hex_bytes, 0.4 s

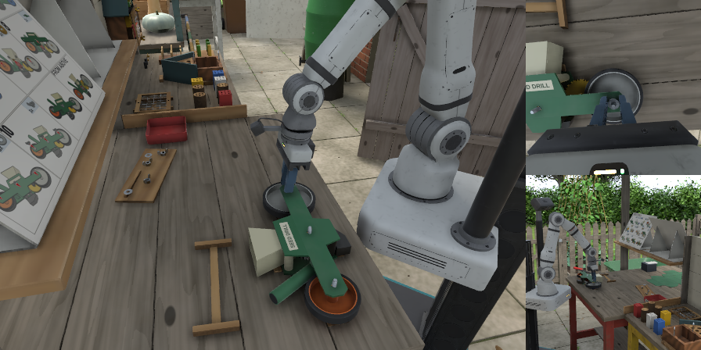R 59 490 666, -10 99 -2, -22 0 98, 21. Base. Camera 568, 0 57 82, 100 0 0

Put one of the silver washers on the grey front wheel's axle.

7FB800842800800800FF9800800800
